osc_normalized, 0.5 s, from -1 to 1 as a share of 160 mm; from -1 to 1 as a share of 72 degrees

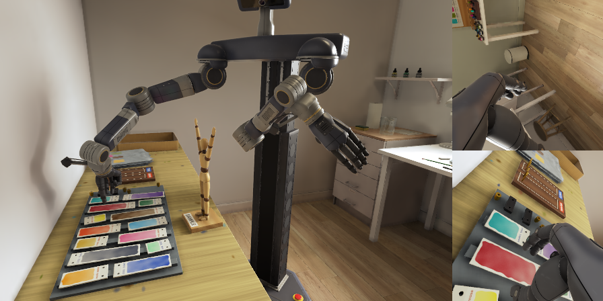R 466 -418 81, -3 -2 -100, -73 -68 3, 56, tips 15 11 124, 24 82 125, 6 83 125, -10 40 66, -21 39 59. L 200 341 312, -70 29 -65, -58 -76 29, 96, tips 15 12 123, 21 -106 124, 4 -106 125, -13 -107 122, -28 -104 102. Base. Camera 993 493 533, -79 -55 -27, -57 82 1

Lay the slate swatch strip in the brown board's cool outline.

[0.000, 0.000, 0.000, 0.000, 0.000, 0.000, -0.17, 0.000, 0.000, 0.000, 0.000, 0.000, 0.000, 0.000, 0.000, 0.000, 0.000, 0.000, 0.000, 0.000, 0.000, 0.000, 0.000, 0.000, 0.000, 0.000, 0.000, 0.000, -1.00, 0.000, 0.000, 0.000, 0.000, 0.000, 0.000, 0.000, 0.000, 0.000, 0.000, 0.000, 0.000, 0.000, 0.000, 0.000, 0.094, 0.112, 0.011]
